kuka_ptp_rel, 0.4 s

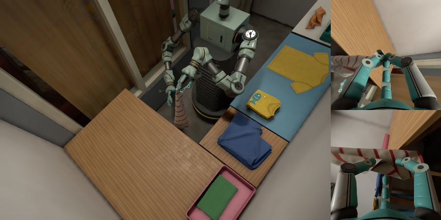R joints 33 31 -62 87 22 10 -147, 582 -14 846, 64 77 -2, -23 17 -96, 52, tips 0 -34 147, 29 17 147, -29 17 147. L joints 82 25 -60 122 82 -142 -53, 597 109 1184, 91 5 -41, 40 7 91, 0, tips 0 7 148, 1 -3 146, -8 -3 149. Torso joints 361. Base. Camera 1024 618 2204, -23 -42 -88, -68 72 -16

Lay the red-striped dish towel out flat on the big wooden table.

R: PTP_REL {A1 6.25, A2 -0.60, A3 -8.65, A4 -8.16, A5 -2.66, A6 14.28, A7 5.27}
R: GRIP(51.9)
L: PTP_REL {A1 0.02, A2 0.01, A3 -0.01, A4 0.04, A5 0.06, A6 -0.06, A7 0.07}
L: GRIP(45.0)
